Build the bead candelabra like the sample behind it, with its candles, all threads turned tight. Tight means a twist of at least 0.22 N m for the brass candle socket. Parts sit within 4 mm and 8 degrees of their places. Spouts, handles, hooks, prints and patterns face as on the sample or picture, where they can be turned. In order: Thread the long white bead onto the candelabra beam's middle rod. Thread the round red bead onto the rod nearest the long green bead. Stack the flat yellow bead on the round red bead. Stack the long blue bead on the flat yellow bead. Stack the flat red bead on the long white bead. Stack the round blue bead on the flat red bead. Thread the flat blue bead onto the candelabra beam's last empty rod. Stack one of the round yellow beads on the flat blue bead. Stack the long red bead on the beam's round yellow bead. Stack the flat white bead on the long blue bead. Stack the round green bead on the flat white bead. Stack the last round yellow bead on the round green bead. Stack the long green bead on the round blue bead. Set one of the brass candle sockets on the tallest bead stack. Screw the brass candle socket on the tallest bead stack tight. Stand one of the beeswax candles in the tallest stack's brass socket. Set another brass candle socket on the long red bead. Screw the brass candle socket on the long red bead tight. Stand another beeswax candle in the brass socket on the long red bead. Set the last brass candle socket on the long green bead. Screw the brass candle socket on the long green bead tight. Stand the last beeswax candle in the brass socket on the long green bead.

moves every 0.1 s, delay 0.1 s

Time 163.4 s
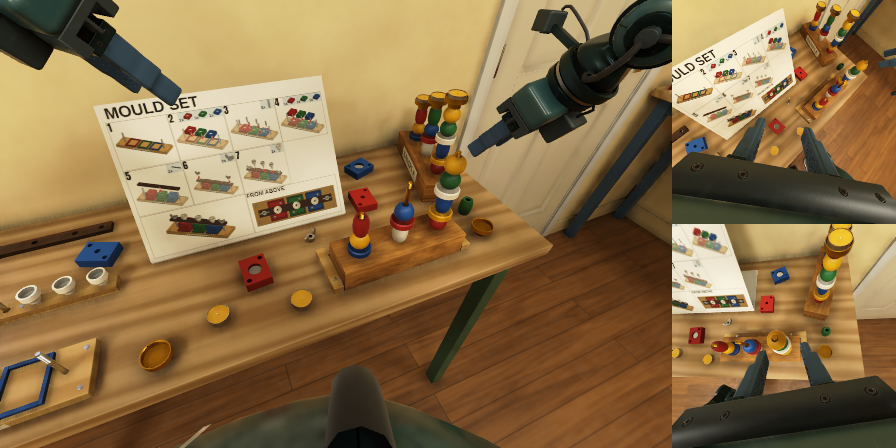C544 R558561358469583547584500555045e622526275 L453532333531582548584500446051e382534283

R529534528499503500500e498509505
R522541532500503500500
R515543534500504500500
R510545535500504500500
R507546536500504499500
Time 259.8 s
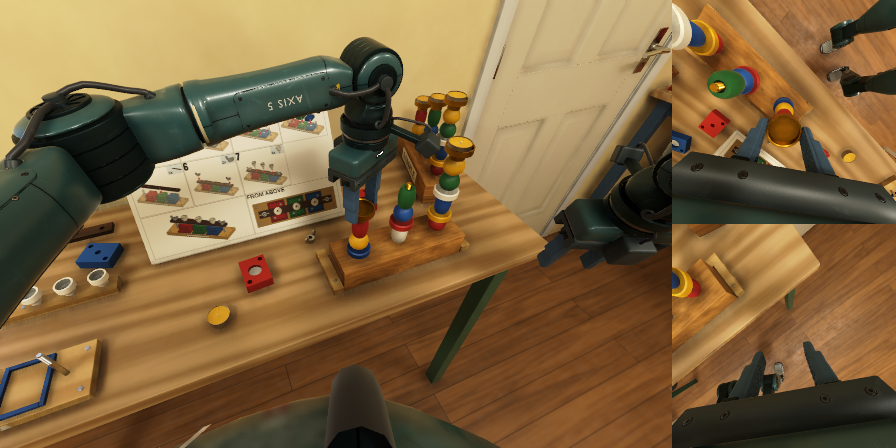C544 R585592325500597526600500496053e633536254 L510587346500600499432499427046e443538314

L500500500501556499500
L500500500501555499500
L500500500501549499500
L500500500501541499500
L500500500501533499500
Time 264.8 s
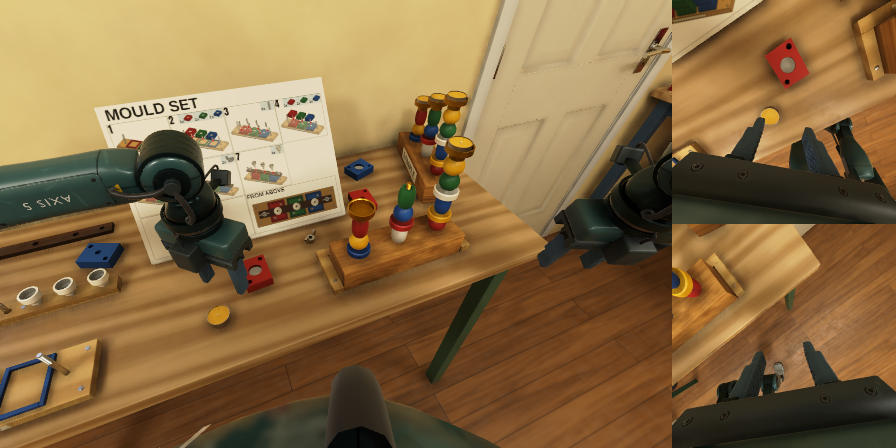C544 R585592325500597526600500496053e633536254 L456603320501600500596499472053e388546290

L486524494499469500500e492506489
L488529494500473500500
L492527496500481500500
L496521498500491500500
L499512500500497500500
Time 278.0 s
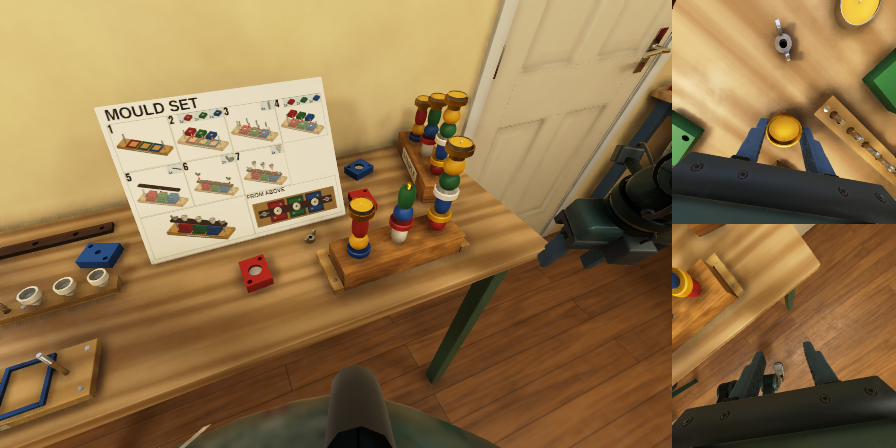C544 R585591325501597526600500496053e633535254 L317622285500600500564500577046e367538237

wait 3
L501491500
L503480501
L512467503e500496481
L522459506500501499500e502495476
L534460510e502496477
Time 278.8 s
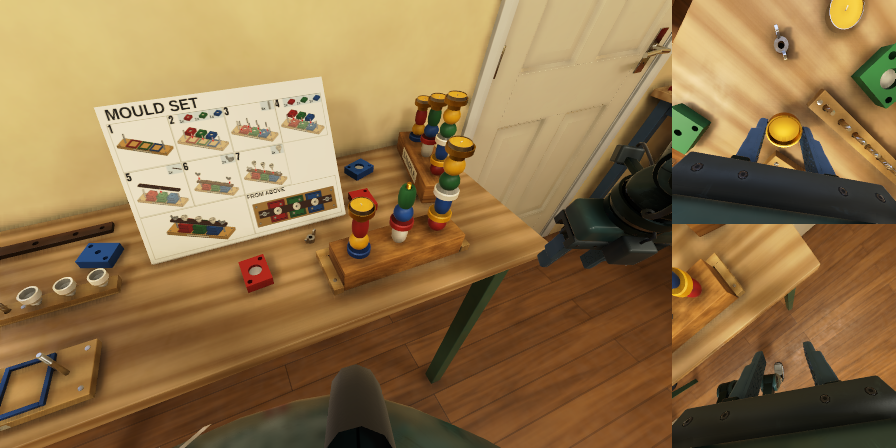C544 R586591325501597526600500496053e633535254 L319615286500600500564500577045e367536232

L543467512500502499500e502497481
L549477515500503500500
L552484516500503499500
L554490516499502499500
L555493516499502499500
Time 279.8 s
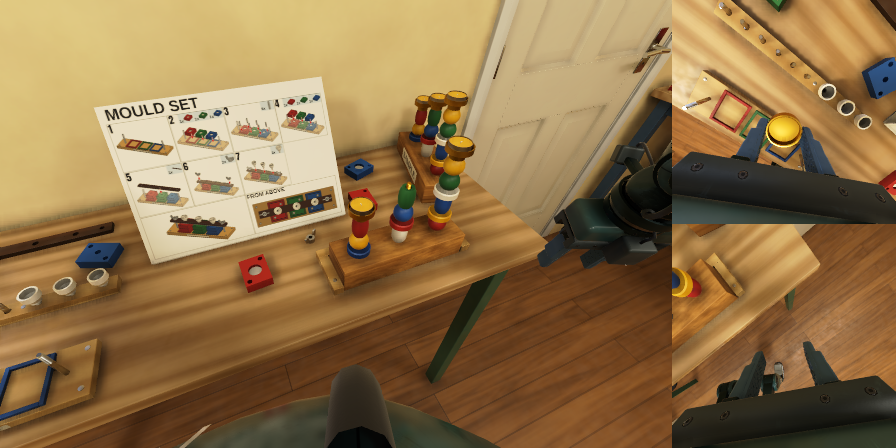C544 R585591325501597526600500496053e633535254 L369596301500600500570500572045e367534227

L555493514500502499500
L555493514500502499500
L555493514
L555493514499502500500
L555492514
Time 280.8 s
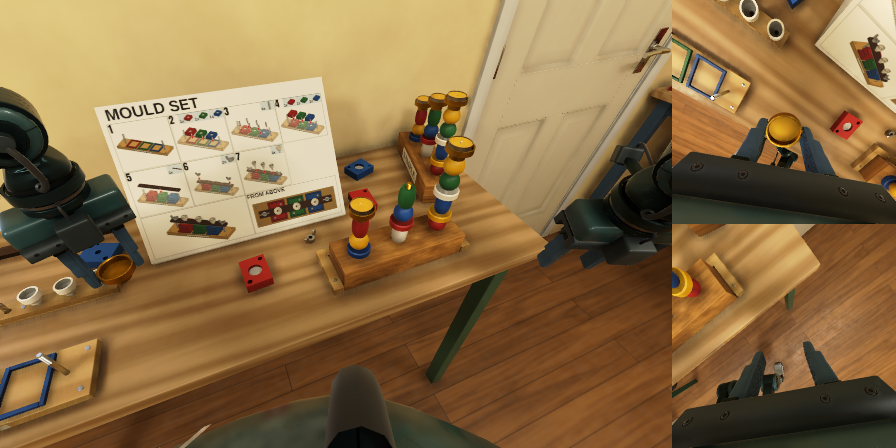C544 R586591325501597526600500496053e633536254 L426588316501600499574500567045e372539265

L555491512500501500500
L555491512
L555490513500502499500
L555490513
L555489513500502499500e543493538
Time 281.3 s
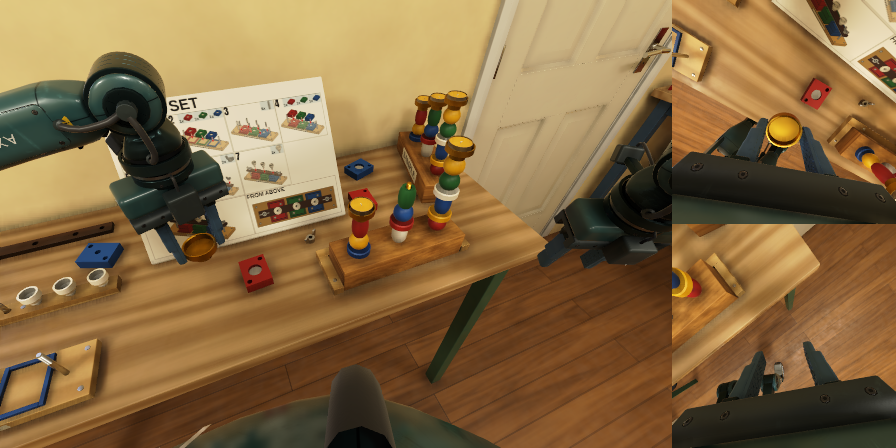C544 R585591325501597526600500496053e633535254 L455584323500600499576500565045e388540290

L555489513500502500500e545491533
L554489513500502500500
L554489512500502500500
L554488512
L554488513501502499500
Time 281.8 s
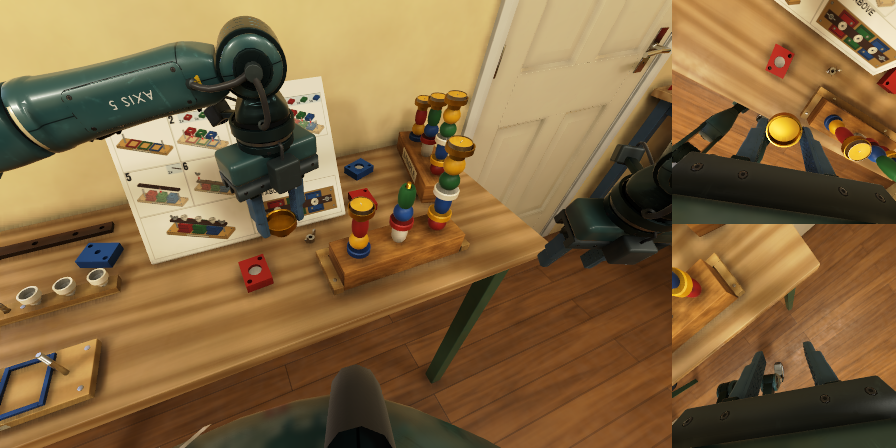C544 R585591325501597526600500496053e633535254 L483578330500600499578501563045e413536308

L554488514501502499500
L554488514501502500500
L554488514501503500500
L554489515
L552490516500502499500
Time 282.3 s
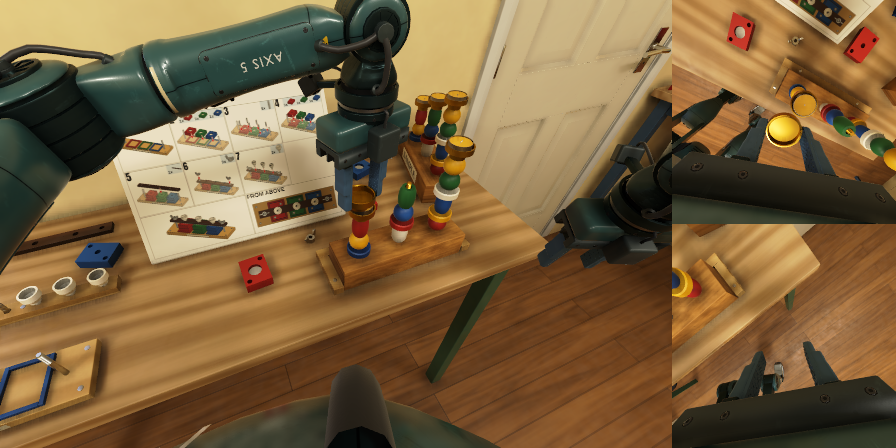C544 R585591325501597526600500496053e633535254 L511572338500600499580501560045e441531314

L548493518500502499500
L541497519501502500500
L526503518501502500500
L511506514
L502505509
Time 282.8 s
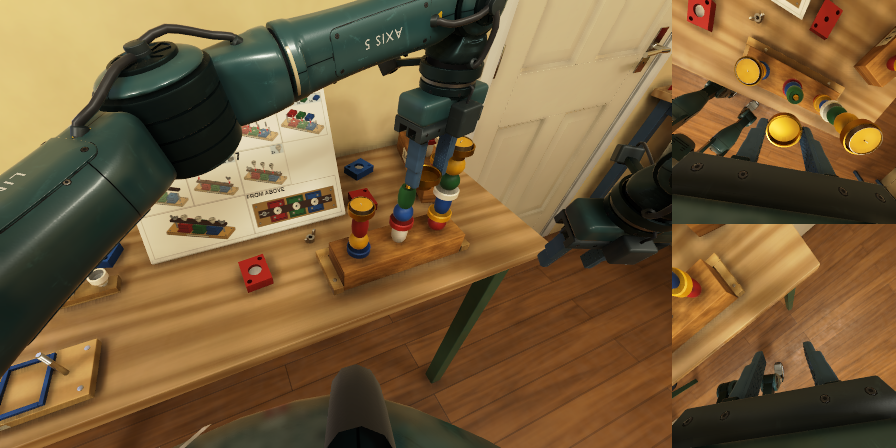C544 R585591325501597526600500496053e633535254 L533569346499600499582501557045e470527309

hold
hold
hold
L499500501
hold
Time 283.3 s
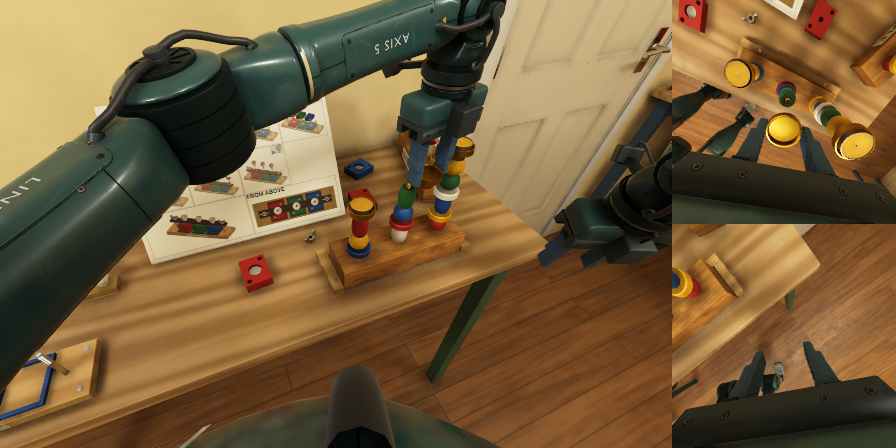C544 R585591325500597526600500496053e633535254 L534571348500600500582500557045e472527309

hold
hold
L498500502
L496500505
L493500510
L491500513
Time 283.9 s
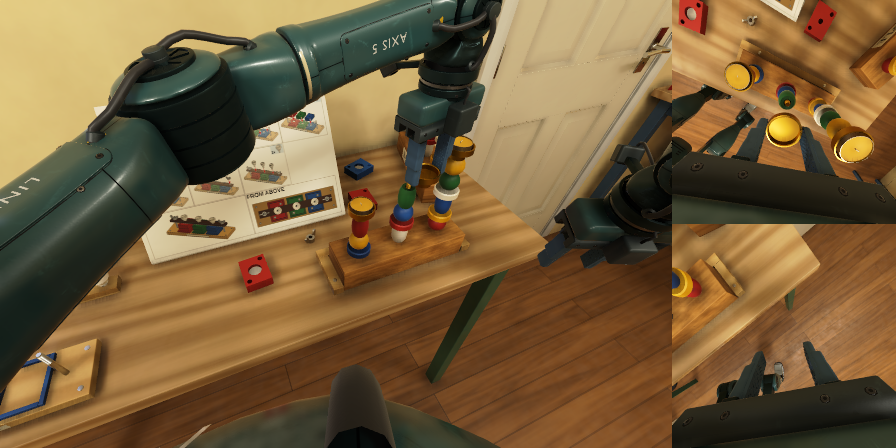C544 R585591325501597526600500496053e633535254 L533571350500600500582500557045e471528309

L491502512
L493503510501500500500
L496506506
L498507502
L500507500
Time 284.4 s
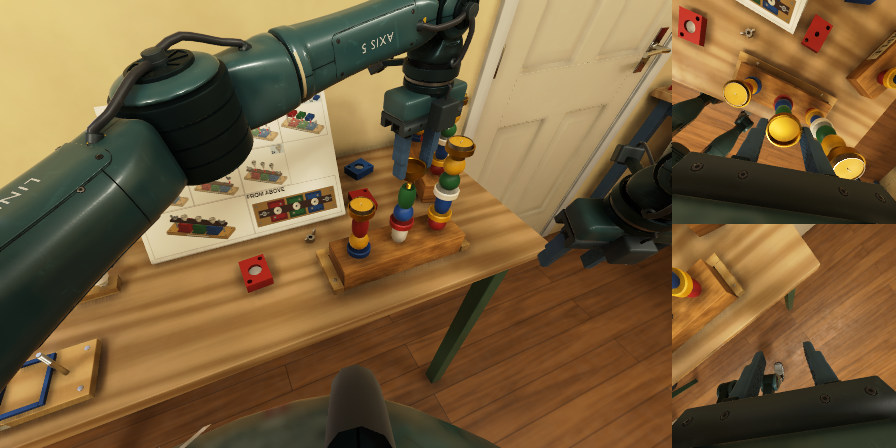C544 R585591325501597526600500496053e633535254 L530572355500600500582500557045e471528309

L500505500
hold
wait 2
L500501500
L500501500500503500500
L500502500500520500500
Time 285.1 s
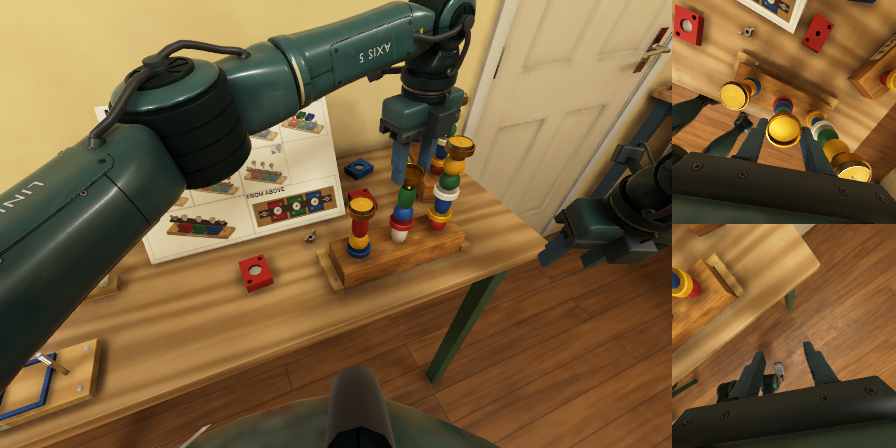C544 R585591325501597526600500496053e633535254 L529574355500600500582500557045e470529310

L500502500500538500500
L499502500500547500500
L499502500501550500500
L499501500501550500500
L499501501501550500500
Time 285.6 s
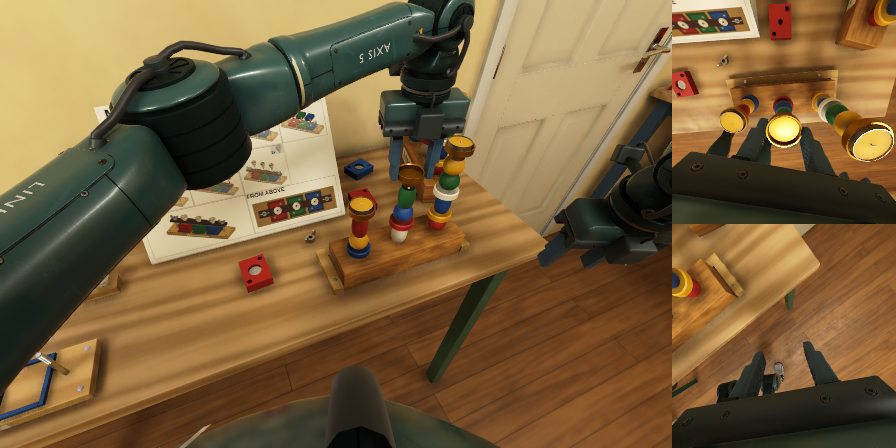C544 R585591325500597526600500496053e633535254 L530575355501600500600499498045e470529310

L499500501501549500500
L499501501501549500500
L499502501501549500500
L499502501501550500500
L499502501501550500500
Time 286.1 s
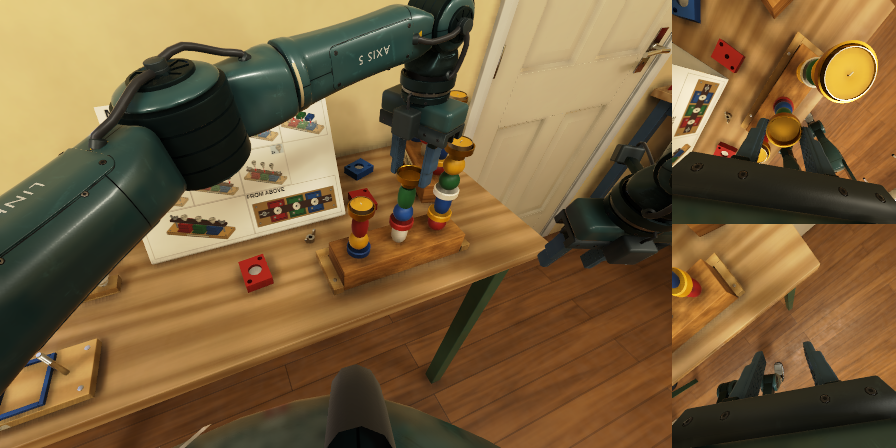C544 R585591325500597526600500496053e633535254 L529575355500600500562499422046e470530310

L499503502501550500500
L499502502501549500500
L499502502501549500500
L499502502502549500500
L499502502502550500500
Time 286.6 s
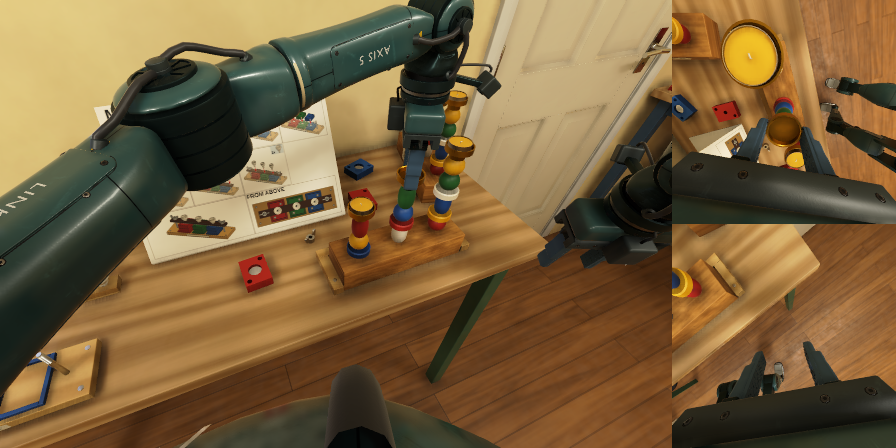C544 R585591325500597526600500496053e633535254 L529575355500600499478499402045e470530310

L499501502502550500500
L499501502501550500500
L499501502501549500500
L499502502502549499500
L499502502502550499500
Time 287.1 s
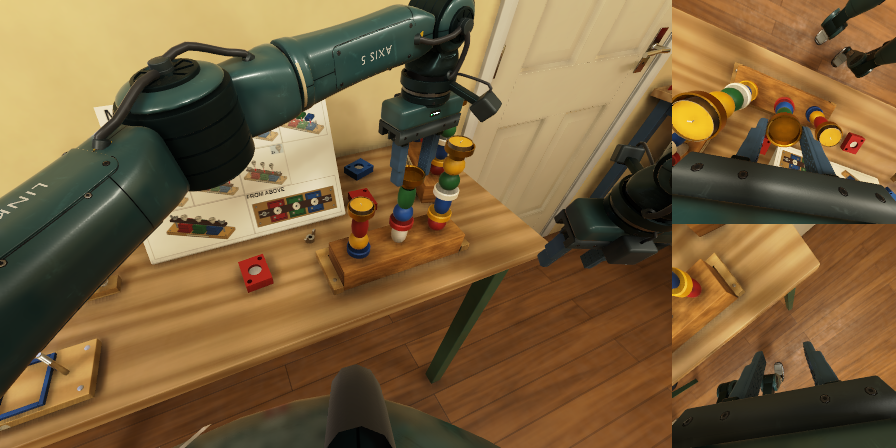C544 R585591325500597526600500496053e633535254 L529575355500600499411499455045e471530309

L499501501501550499500
L499501501501549500500
L499502501501548500500
L499502501501534499500
hold
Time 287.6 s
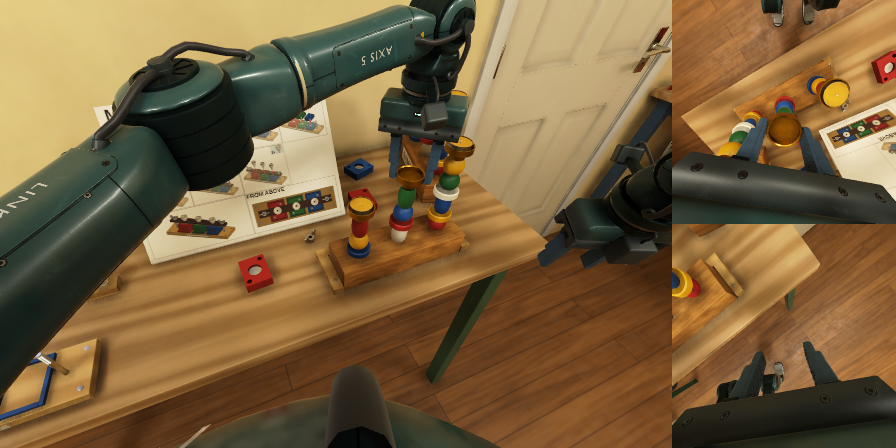C544 R585591325500597526600500496053e633535254 L530576355500600500409500540045e471530309

L498502501500503500500
hold
hold
L500500500500500500510
L500500500500500500509
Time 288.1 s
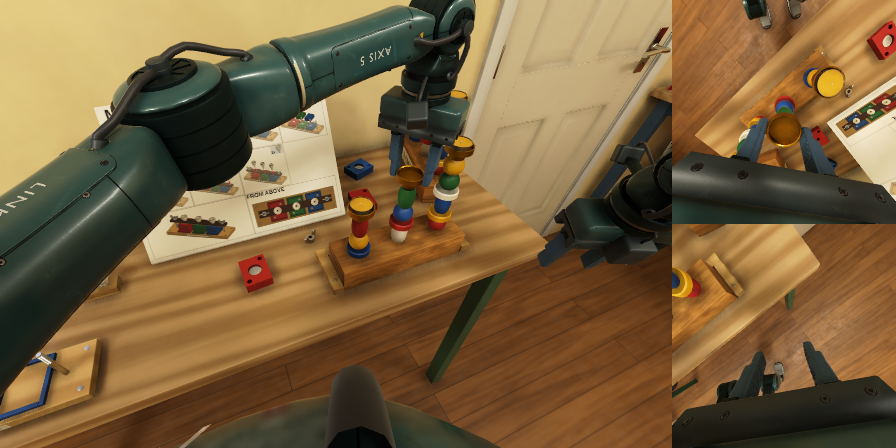C544 R585591325500597526600500496053e633535254 L530576355500600500415500553045e470530310

L500500500
hold
L500500500500498500500
L500501500500481500500
L499501501499459500500
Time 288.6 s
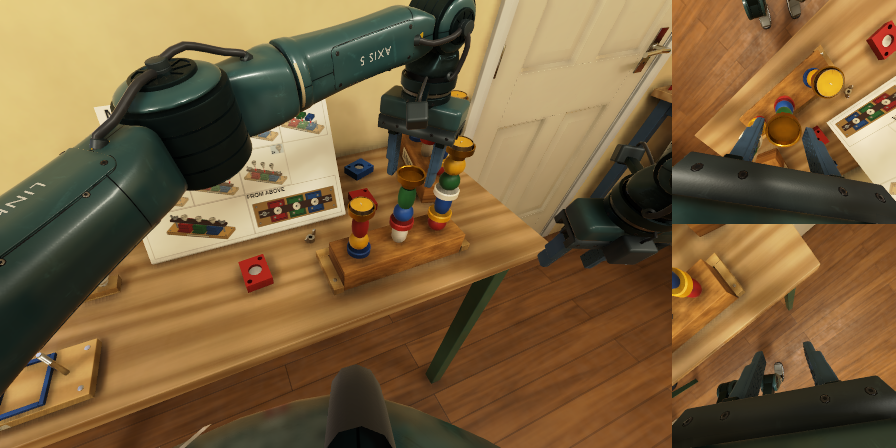C544 R585591325501597526600500496053e633535254 L530576355500600500415500552054e470530310

L499501501499446500500
L499501500499443500500
L500500500499443500500
L500500500499443500500
L500500500499443500500
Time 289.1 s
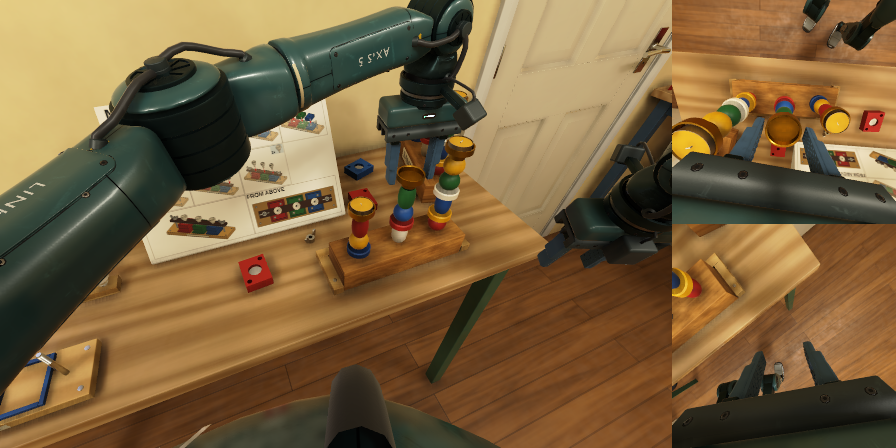C544 R585591325501597526600500496053e633535254 L529576355500600500405500468054e470530310

L500500500499443500500
L500499500499443500500
L500499500500443500500
L500500500500443500500
L500500500499443500500
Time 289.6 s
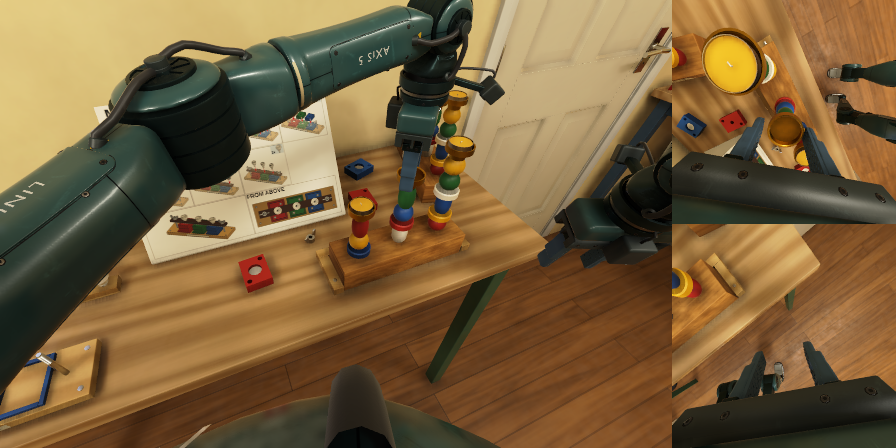C544 R585591325501597526600500496053e633535254 L529576355500600500478500403054e470529310

L500500500499443500500
L500500500499443500500
L500500500499443500500
L500500500499442500500
L500500500499442501500
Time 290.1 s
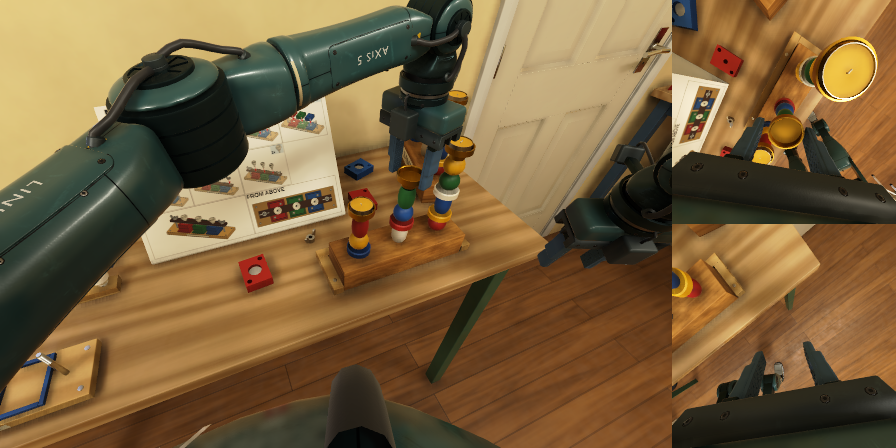C544 R585591325501597526600500496053e633535254 L529576355500600500571500430054e470529310

L500500500499443501500
L500500500499443500500
L500500500500443500500
L500500500499443500500
L500500499499443500500
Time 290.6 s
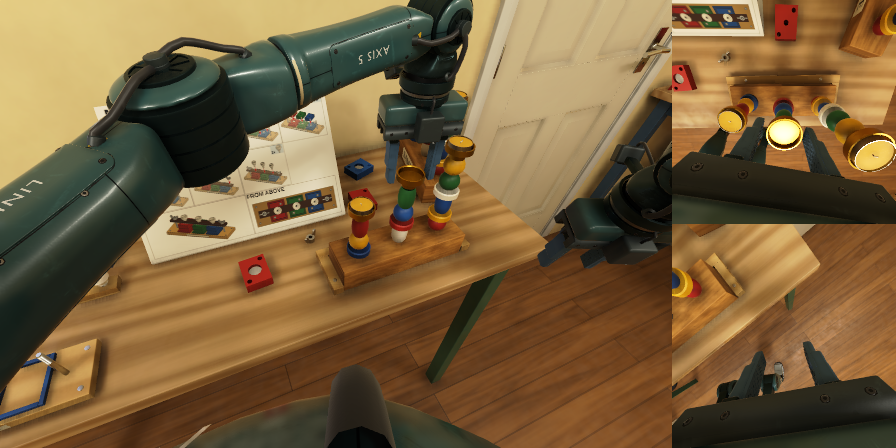C544 R585591325501597526600500496053e633535254 L529576355500600500597500525054e470529310

L500500500499443500500
L500500500499443500500
L500500500499443500500
L500500500499444500500
L500500500499461500500
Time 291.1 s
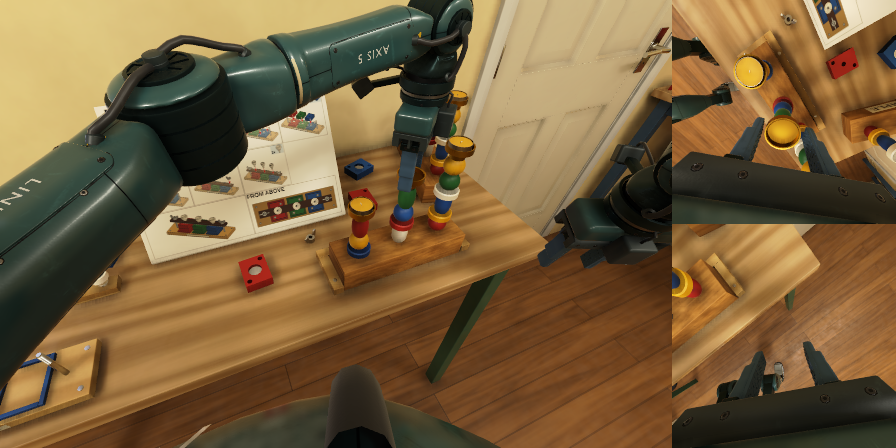C544 R585591325501597526600500496053e633535254 L529576355500600500530500595054e470528310

L500500500500483500500
hold
hold
L500500500500500500486
hold
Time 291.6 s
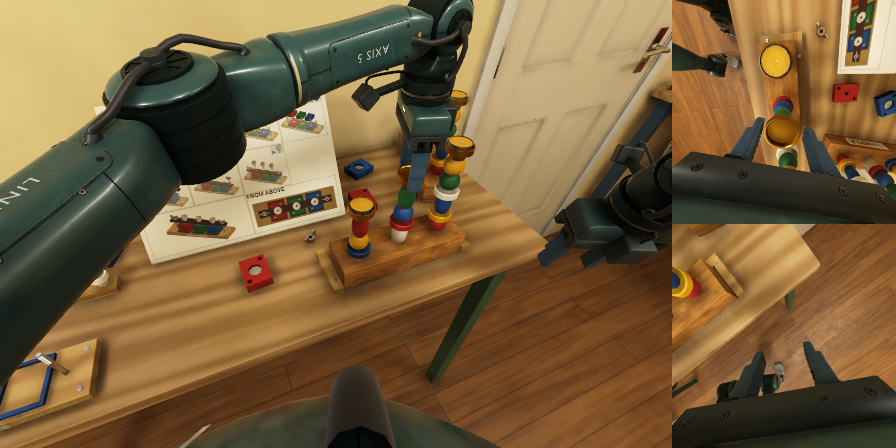C544 R585591325501597526600500496053e633535254 L529576355500600500495500600054e470528310

hold
hold
L500500501500502500500
L500500501500519500500
L501500501500540500500
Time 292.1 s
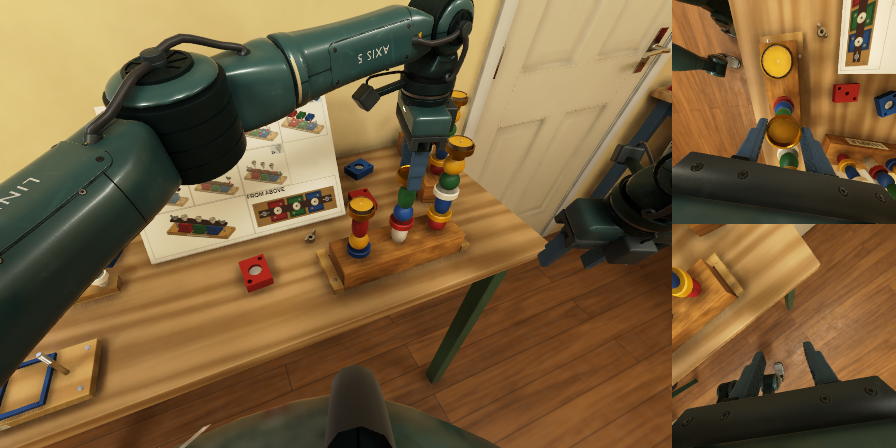C544 R585591325501597526600500496053e633535254 L529576355500600500496500600046e470528310

L501500501501553500500
L501500501501557500500
L502500501501558500500
L502500501501558500500
L502500501501558499500
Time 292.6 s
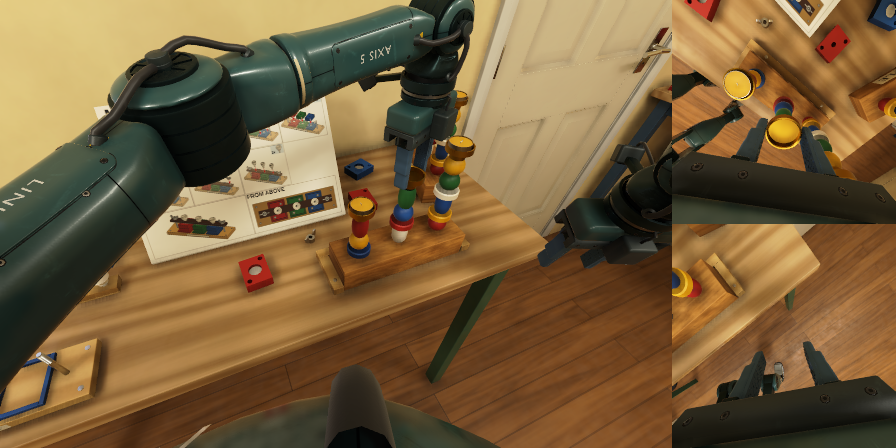C544 R586591325501597526600500496053e633535254 L530576355500600499573501568046e471528309

L502500500502558499500
L502500500502558499500
L502500499501558499500
L502500499500558499500
L502500498500558499500
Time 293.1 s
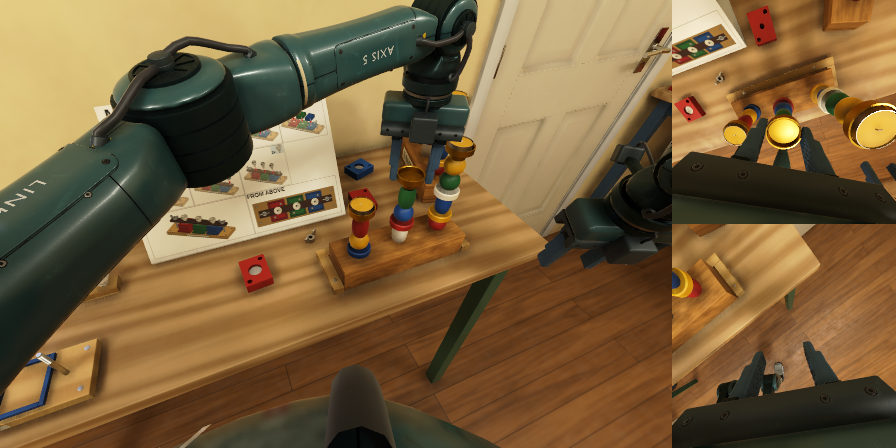C544 R586591325501597526600500496053e633535254 L530576355499600500596501473046e471529309

L501500498501557499500
L501500498501557499500
L500500498500557499500
L500500498500557500500
L499500498500557500500
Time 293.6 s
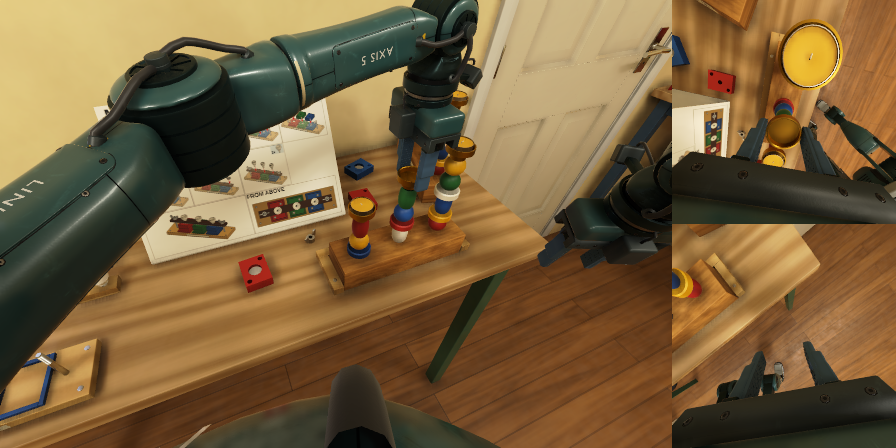C544 R586591325501597526600500496053e633535253 L530576354500600500527500404046e470529309

L498500499500558500500
L498500499500558500500
L498500500501557500500
L497500500501557499500
L497500501501557499500
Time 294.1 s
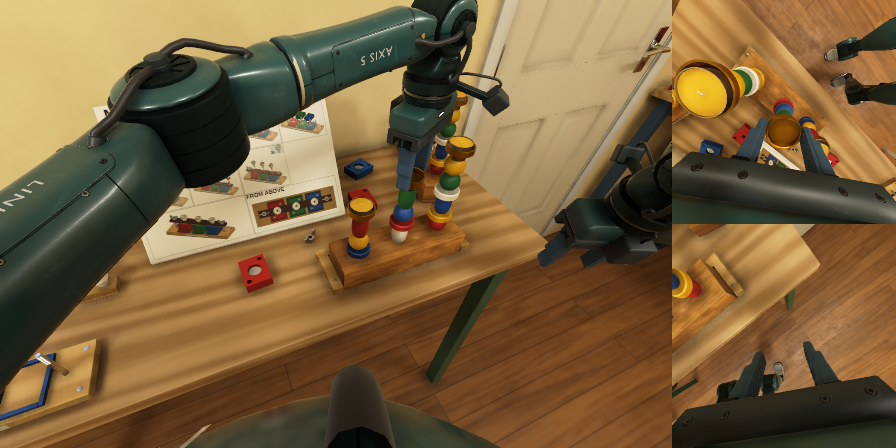C544 R585591325500597526600500496053e633535253 L530576354500600500432499427046e470529309

L497500501501557499500
L498500501501557500500
L498500501501557499500
L498500502501555499500
L498500502501538499500
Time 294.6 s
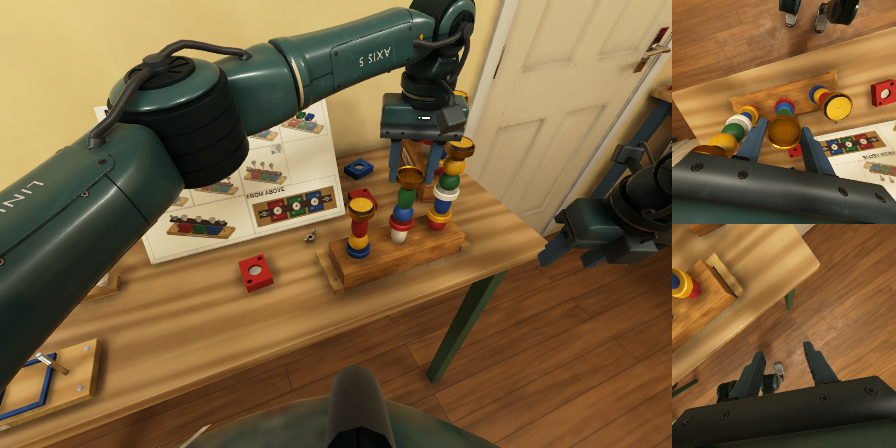C544 R585591325500597526600500496053e633535254 L529576354500600500402500520046e470529310

L498500501501517500500
L499500501500504500500
hold
hold
L499500501500499500510
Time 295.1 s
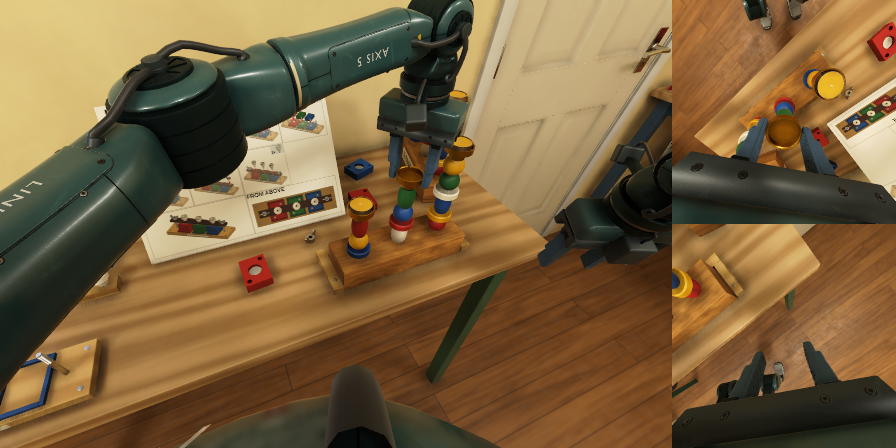C544 R585591325500597526600500496053e633535254 L529576354500600500415500553046e469529310

L499500501500499500509
hold
hold
L500500500500499500500
L500500500500482500500
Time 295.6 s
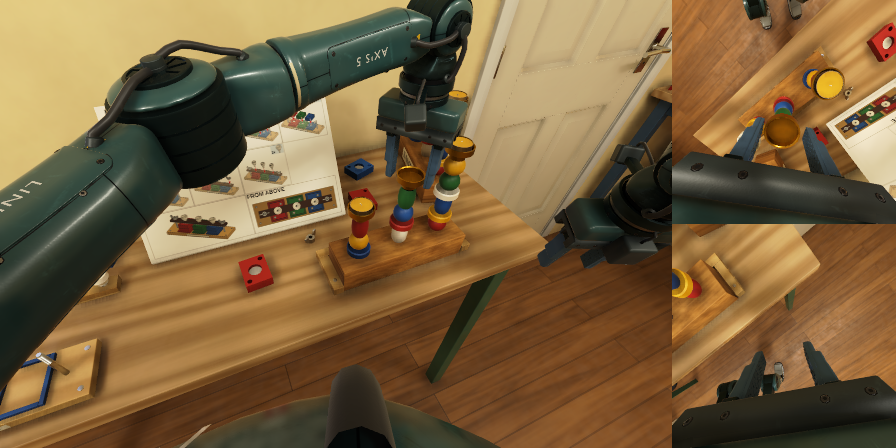C544 R585591325501597526600500496053e633535254 L529576355500600500414500552055e469529310

L500500500500460500500
L500500500499447500500
L500500500499443500500
L501500500499443500500
L501499500499443500500
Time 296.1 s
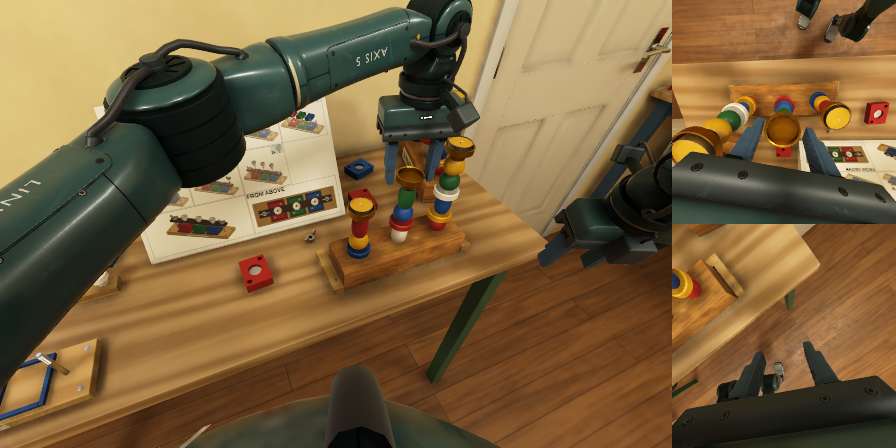C544 R585591325501597526600500496053e633535254 L529576355500600500403500478055e469529310

L500499500499443500500
L500500500499443500500
L500500500499443500500
L501500500499443500500e502503500
L501500500499443500500
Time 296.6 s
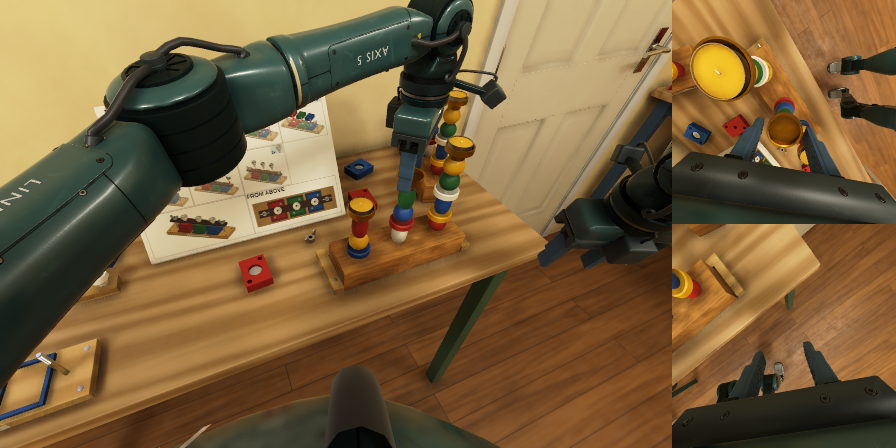C544 R585591325501597526600500496053e633535254 L529576355500600500468500405055e469529310

L500500500499442500500
L500500500499442500500
L500500500499443501500
L501500500499443501500
L500500500499443500500
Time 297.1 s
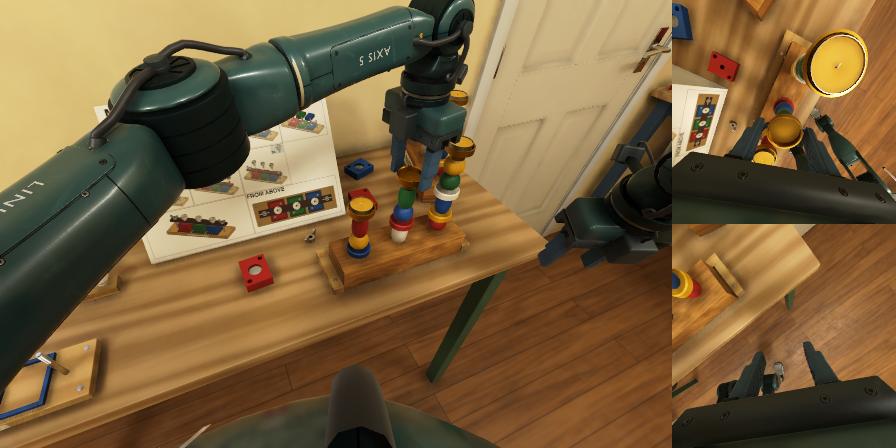C544 R586591325501597526600500496053e633535254 L530576355500600500564500423055e470529310

L500500500500443500500
L499500500500443500500
L500500500499443500500
L500500500499443500500
L500500500499443500500
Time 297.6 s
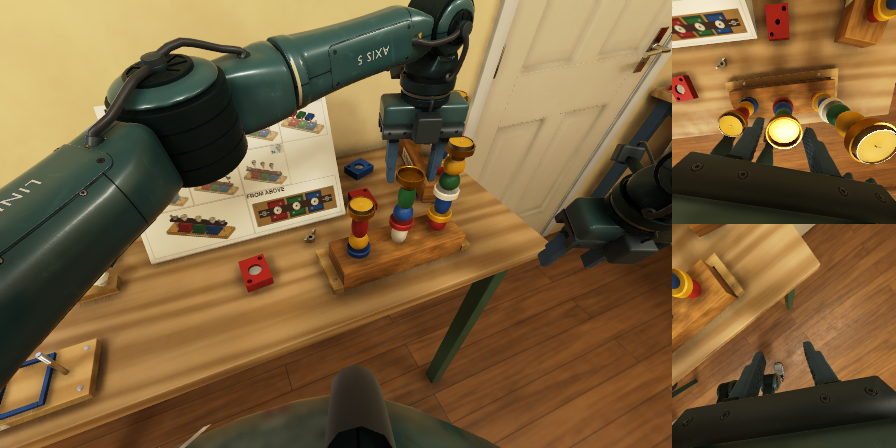C544 R585591325501597526600500496053e633535254 L530576355501600500599499514055e469529310

L500500500499443500500
L500500500499443500500
L500500500499443501500
L500500500499443501500
L500500500499444500500
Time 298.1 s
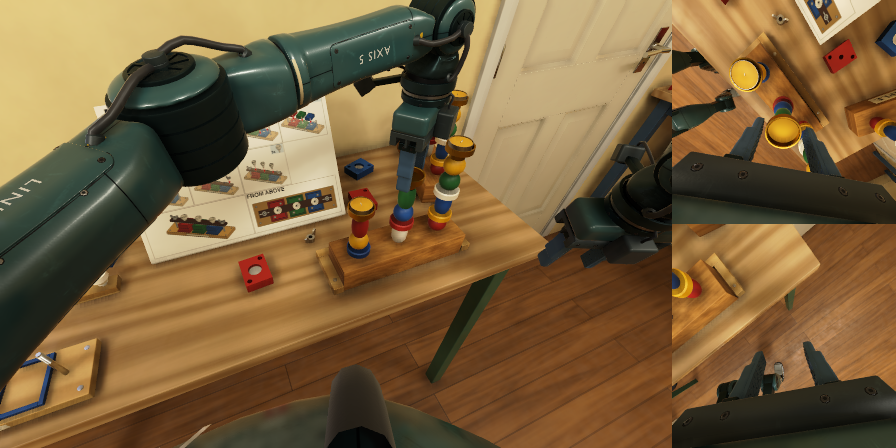C544 R585591325501597526600500496053e633535254 L530576355500600500540500592055e470529310

L500500500499461500500
L500500500500483500500
L500500500500496500500
hold
L500500500500500500486
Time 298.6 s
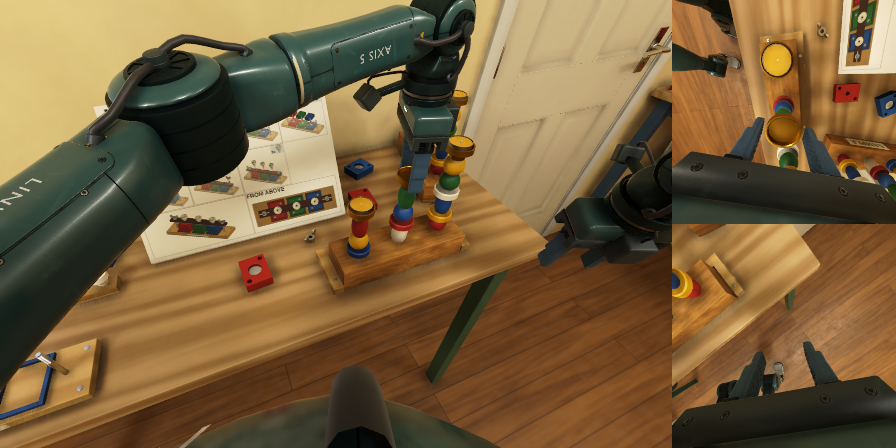C544 R585591325501597526600500496053e633535254 L530576355500600500495500600055e470528309

L500500500
hold
hold
L500500501500502500500
L500500501500519500500
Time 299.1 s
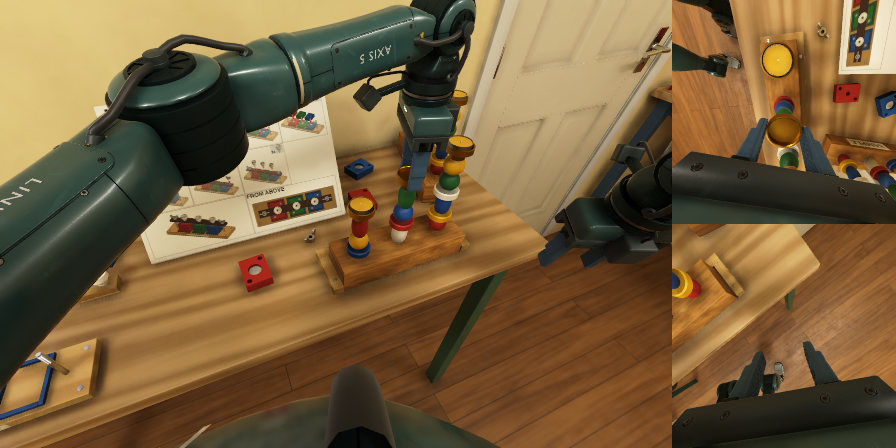C544 R585591325501597526600500496053e633535254 L530576354500600500495500600046e470528310

L500500501501540500500
L500500501501553500500
L500500501501557499500
L501500501501558499500
L501500500501557499500
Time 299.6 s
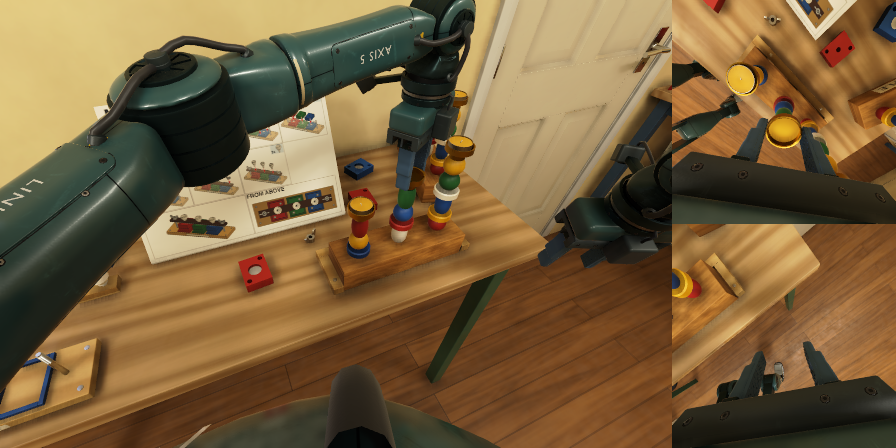C544 R585591325501597526600500496053e633535254 L530576354500600499566501575046e470528309

L501500500502557499500
L501500500502557499500
L501500500501558499500
L501500500501558499500
L501500500501557499500
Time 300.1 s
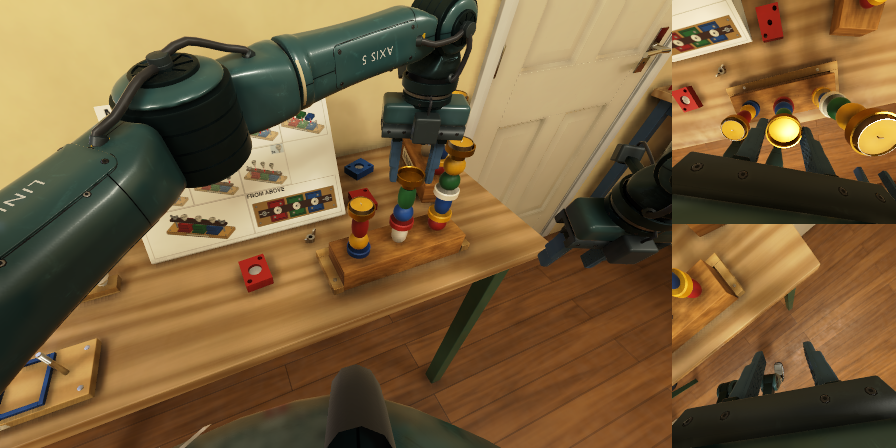C544 R586591325501597526600500496053e633535254 L530576354499600500598501482046e471529309

L501500500501557499500
L501500499500557499500
L500500499500557499500
L500500499500557499500
L500500499500558499500
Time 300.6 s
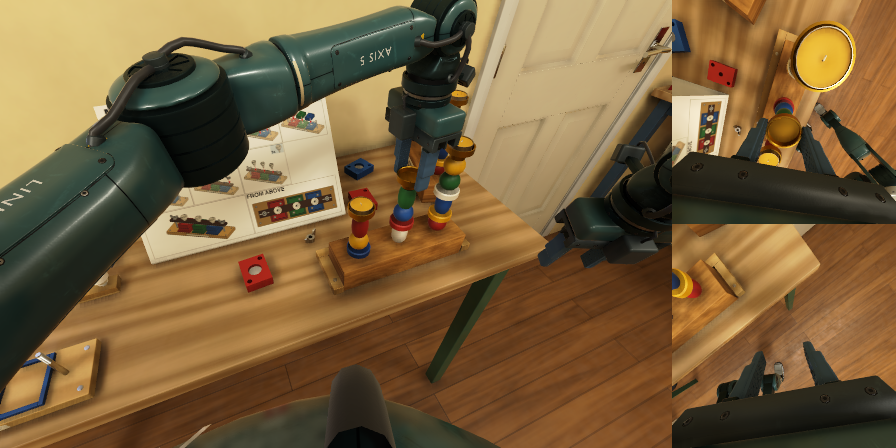C544 R585591325501597526600500496053e633535253 L530576354500600500537500407046e470529309

L500500499500558499500
L500500499501557500500
L500500499501557500500
L499500500501557500500
L499500500501557499500
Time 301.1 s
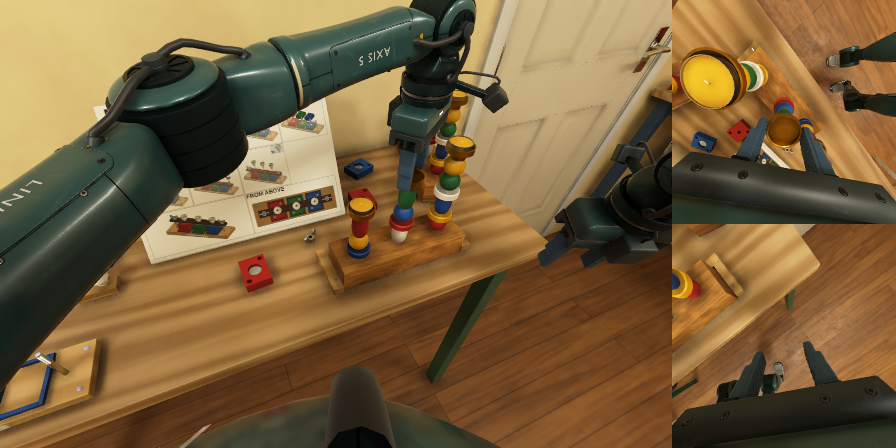C544 R585591325500597526600500496053e633535253 L530576354500600500440500420046e470529310

L499500501501557499500
L499500500501557499500
L499500500501557499500
L499500500501558499500
L499500500501556499500
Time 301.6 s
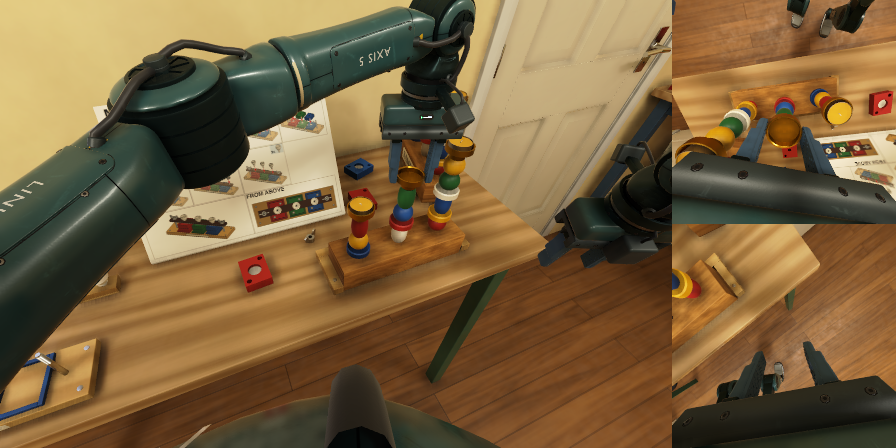C544 R585591325500597526600500496053e633535253 L529576354500600500400500509046e470529309

L499500500501539499500
L499500500500517500500
hold
hold
L499500500500500500510
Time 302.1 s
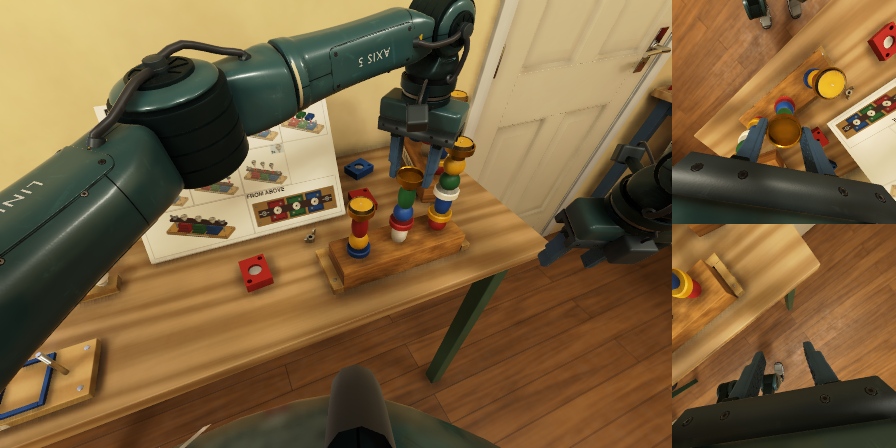C544 R585591325500597526600500496053e633535254 L530576354500600500415500552046e470529310

L499500500500500500509
hold
hold
L500500500500498500500
L500500500499481500500
L500500500499460500500
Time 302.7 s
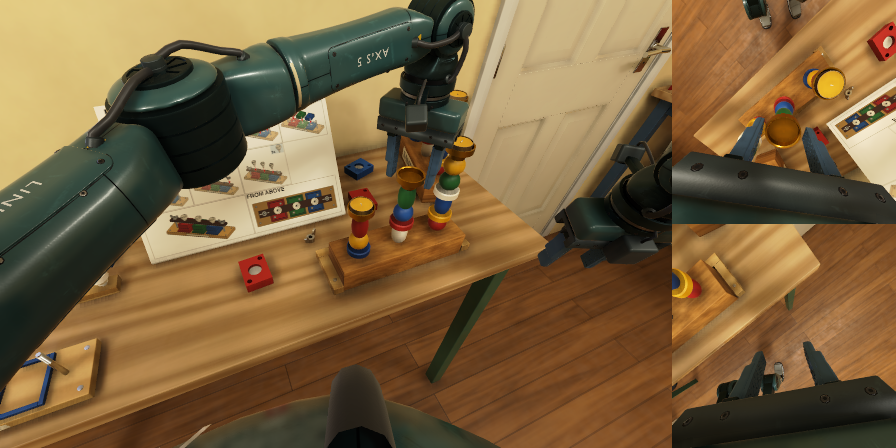C544 R585591325501597526600500496053e633535254 L529576354500600500414500552055e469529310

L501500500499447500500
L500499500500444500500
L500499500499443500500
L500500500499443500500
L500500500499443500500
